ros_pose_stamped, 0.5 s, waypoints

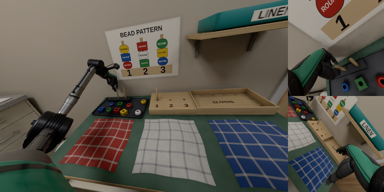R 515 -189 265, 9 0 -100, 74 67 7, 96, tips 15 -12 123, 21 106 124, 4 106 125, -13 107 122, -28 104 102. L 609 573 109, -1 0 -100, -90 -44 1, 8, tips 15 -31 124, 15 -64 125, 6 -43 74, -10 -40 66, -21 -39 59. Base. Head 32 17. Camera 201 49 380, 71 50 -50, 50 -85 -14
right_pose: {position: {x: 0.5149, y: -0.1886, z: 0.2649}, orientation: {x: 0.405, y: 0.913, z: 0.020, w: 0.041}}
right_gripper: {position: 0.0960}
right_thumb: {thumb_x: 0.0149, thumb_y: -0.0120, thumb_z: 0.1231}
right_index: {index_x: 0.0211, index_y: 0.1057, index_z: 0.1242}
right_middle: {middle_x: 0.0040, middle_y: 0.1063, middle_z: 0.1253}
right_ring: {ring_x: -0.0125, ring_y: 0.1067, ring_z: 0.1216}
right_little: {little_x: -0.0281, little_y: 0.1044, little_z: 0.1022}
left_pose: {position: {x: 0.6095, y: 0.5726, z: 0.1091}, orientation: {x: 0.847, y: -0.531, z: -0.005, w: 0.003}}
left_gripper: {position: 0.0078}
left_thumb: {thumb_x: 0.0152, thumb_y: -0.0310, thumb_z: 0.1238}
left_index: {index_x: 0.0151, index_y: -0.0642, index_z: 0.1246}
left_middle: {middle_x: 0.0063, middle_y: -0.0433, middle_z: 0.0735}
left_ring: {ring_x: -0.0097, ring_y: -0.0402, ring_z: 0.0658}
left_little: {little_x: -0.0213, little_y: -0.0392, little_z: 0.0593}
base: {forward: 0.0000, left: 0.0000, turn_left: 0.000}
head: {pan: 0.551, tilt: 0.299}

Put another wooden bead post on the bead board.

right_pose: {position: {x: 0.5148, y: -0.1887, z: 0.2649}, orientation: {x: 0.405, y: 0.913, z: 0.020, w: 0.041}}
left_pose: {position: {x: 0.6096, y: 0.5728, z: 0.1082}, orientation: {x: 0.847, y: -0.531, z: -0.005, w: 0.003}}
left_gripper: {position: 0.0045}
left_thumb: {thumb_x: 0.0149, thumb_y: -0.0340, thumb_z: 0.1241}
left_index: {index_x: 0.0154, index_y: -0.0606, index_z: 0.1252}
left_middle: {middle_x: 0.0062, middle_y: -0.0432, middle_z: 0.0746}
left_ring: {ring_x: -0.0107, ring_y: -0.0400, ring_z: 0.0661}
left_little: {little_x: -0.0213, little_y: -0.0392, little_z: 0.0604}
